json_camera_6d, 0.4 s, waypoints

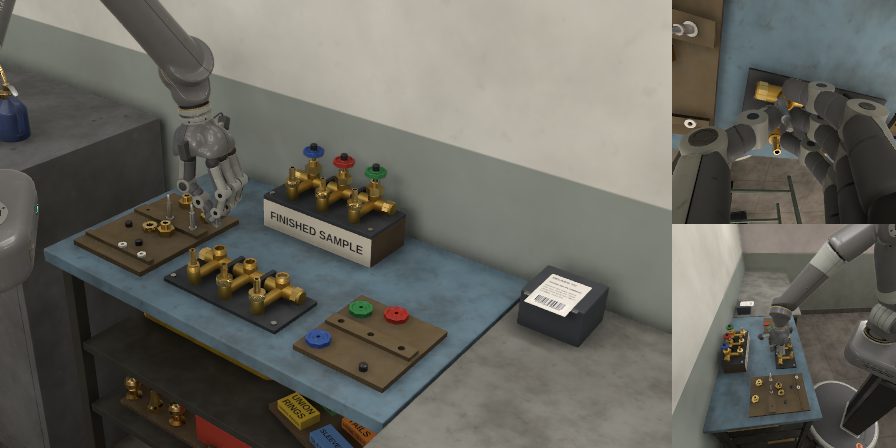R -232 -33 1699, 13 90 41, 90 7 -43, 5, tips 0 -14 174, 30 7 176, 0 14 178, -30 7 176. Base. Camera 917, 2 -88 -48
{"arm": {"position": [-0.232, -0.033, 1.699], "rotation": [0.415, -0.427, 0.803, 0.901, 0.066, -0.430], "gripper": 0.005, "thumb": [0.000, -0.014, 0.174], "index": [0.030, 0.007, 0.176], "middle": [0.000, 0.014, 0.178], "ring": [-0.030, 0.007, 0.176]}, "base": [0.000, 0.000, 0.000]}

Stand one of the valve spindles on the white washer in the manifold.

{"arm": {"position": [-0.129, 0.019, 1.624], "rotation": [0.550, -0.388, 0.740, 0.825, 0.115, -0.553], "gripper": 0.000, "thumb": [0.000, -0.008, 0.172], "index": [0.030, 0.007, 0.176], "middle": [0.000, 0.004, 0.175], "ring": [-0.030, 0.007, 0.176]}, "base": [0.000, 0.000, 0.000]}
